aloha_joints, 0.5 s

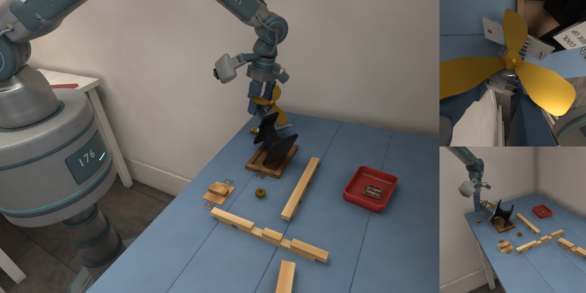R joints -27 61 72 2 61 -118, 578 291 895, -23 -8 -97, -57 -80 20, 40. Torso joints 278. Base. Camera 733 -509 1340, -28 77 -58, 96 25 -12
[-0.475, 1.069, 1.251, 0.036, 1.063, -2.052, 0.45, 0.278, 0.000, 0.000, 0.000]

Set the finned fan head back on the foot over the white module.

[-0.439, 1.070, 1.205, 0.124, 1.134, -2.124, 0.35, 0.278, 0.000, 0.000, 0.000]
